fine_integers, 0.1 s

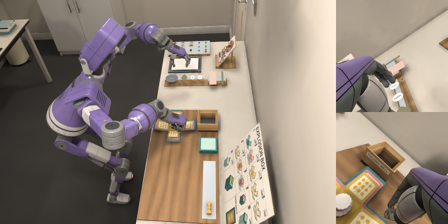R 518 -180 71, 0 -1 -100, 99 12 0, 0, tips 15 38 124, 16 56 125, 6 45 62, -10 43 55. L 532 245 173, 0 0 -100, -100 0 0, 61, tips 14 -9 125, 24 -85 126, 6 -85 125, -10 -40 66. Base. Camera 597 -1232 1269, -8 70 -71, 100 2 -10
51796,-17974,7128,20777,23493,-78,0,1510,3846,12410,1611,5623,12469,630,4523,6244,-997,4275,5526,53151,24457,17285,-22191,22190,1,6063,1444,-907,12454,2367,-8463,12551,641,-8476,12505,-979,-4021,6581,0,0,0

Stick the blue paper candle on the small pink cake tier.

49962,-13181,7328,20804,23541,-67,0,1618,4900,12015,1752,4660,12103,625,4520,6226,-993,4196,5574,53154,24452,17252,-22194,22194,-5,6049,1452,-897,12454,2365,-8524,12550,635,-8446,12511,-980,-4013,6580,-1,2,-1
